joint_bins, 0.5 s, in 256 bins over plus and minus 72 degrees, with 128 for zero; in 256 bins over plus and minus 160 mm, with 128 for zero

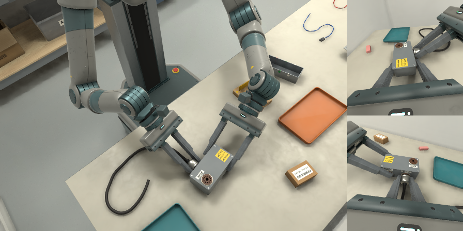R joints 12 26 -3 118 -154 74 6, 666 -321 24, 77 14 -63, 18 -98 0, 31. L joints 50 -4 -47 60 -108 54 -47, 710 -252 25, 15 -84 -52, -98 -18 1, 73. Torso joints 677. Camera 915 -524 787, -46 30 -83, 65 76 -8

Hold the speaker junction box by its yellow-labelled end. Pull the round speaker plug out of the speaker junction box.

128 128 127 129 126 129 130 41 128 128 128 128 128 128 128 125 128
